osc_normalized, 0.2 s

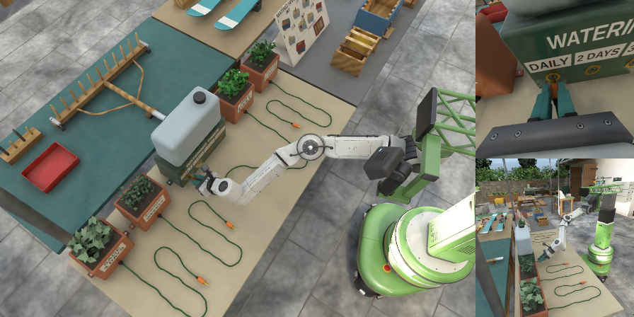R 1115 213 59, 77 -24 -59, -30 -96 0, 16. Base. Camera 758 749 1386, 14 -46 -88, -95 -30 0

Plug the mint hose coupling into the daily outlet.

[0.038, -0.017, 0.003, 0.000, 0.000, 0.000, 1.00, 0.000, 0.000, 0.000]
